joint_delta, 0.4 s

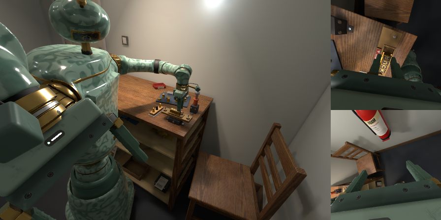R joints -25 75 90 132 151 -139 -67, 327 -454 327, 58 -4 -81, -44 -85 -27, 110. L joints 89 44 -77 109 -138 120 -2, 483 196 105, 2 0 -100, -41 -91 -1, 27. Torso joints 280. Base. Camera 390 -574 532, 1 86 -50, 100 3 6

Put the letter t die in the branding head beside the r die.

L433617591628394455805500 B500500500
